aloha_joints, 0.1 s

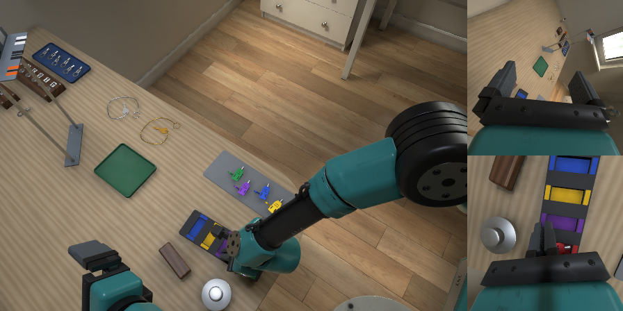R joints -26 62 93 74 -18 100, 642 105 33, 56 22 -80, 37 -93 0, 3. L joints 1 19 94 95 -11 112, 712 306 416, 90 4 -44, 34 -70 63, 94. Camera 487 226 878, 33 -38 -87, -81 -58 -5
[0.011, 0.339, 1.634, 1.651, -0.184, 1.962, 1.00, -0.453, 1.085, 1.619, 1.297, -0.320, 1.738, 0.04]

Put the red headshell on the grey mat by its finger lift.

[0.011, 0.339, 1.635, 1.651, -0.184, 1.962, 1.00, -0.453, 1.076, 1.621, 1.319, -0.318, 1.715, 0.00]
